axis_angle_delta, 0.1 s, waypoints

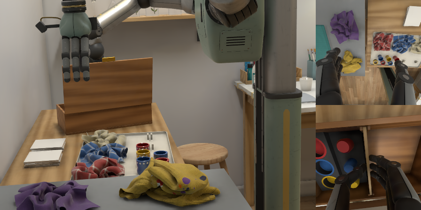R 501 -357 73, -5 -2 -100, -95 -31 6, 3, tips 0 -12 145, 23 10 147, 0 10 147, -23 10 147. L 494 381 331, -1 0 -100, 0 -100 0, 126, tips 0 76 145, 23 -74 147, 0 -74 147, -23 -74 147. Base. Camera 350 1644 511, -4 -98 -22, -100 5 -5

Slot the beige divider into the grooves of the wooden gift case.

right position: 0.0 0.0 -0.1; gripper: 0.4; thumb: 0.0 0.0 0.0; index: 0.0 0.1 0.0; middle: 0.0 0.1 0.0; ring: 0.0 0.1 0.0
left position: 0.0 0.0 0.0; rotation: -0.08 -0.99 0.07 0.6
base: 0.0 0.0 0.0
